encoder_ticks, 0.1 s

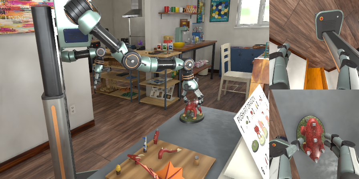R joints 38 -5 48 -8 -74 60, 655 -202 876, 21 -6 -98, 55 -82 16, 55, tips 0 -37 146, 12 35 147, -12 35 147. L joints -44 10 141 10 -109 90, 135 252 918, -23 -1 -97, -15 -99 5, 126, tips 0 75 145, 12 -74 147, -12 -74 147. Torso joints 839. Base. Camera 82 -1261 1323, 21 93 -29, 97 -22 -3
2485,1991,2590,1958,1203,2727,55,0,-37,146,12,35,147,-12,35,147,1547,2166,3652,2165,803,3070,126,0,75,145,12,-74,147,-12,-74,147,839,0,0,2048

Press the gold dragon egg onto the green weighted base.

2485,1991,2590,1958,1203,2727,56,0,-37,146,12,37,147,-12,36,147,1547,2166,3653,2165,803,3070,126,0,75,145,12,-74,147,-12,-74,147,839,0,0,2048
